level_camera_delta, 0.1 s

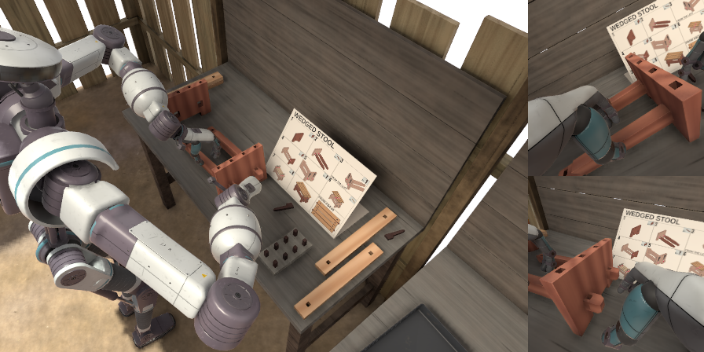R -86 1227 855, -25 92 29, 74 -1 67, 57, tips 21 7 153, 21 114 155, 9 55 93. L -228 1220 1033, 9 99 -9, -78 1 -62, 42, tips 21 -27 153, 30 -89 155, 5 -89 155. Base. Camera 1323, 0 79 61, 100 0 0

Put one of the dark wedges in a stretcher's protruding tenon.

R519525478488493489486t501510492i500490498m500500500 L500469500504512502500t500500500i499500500m500501500 B500500500
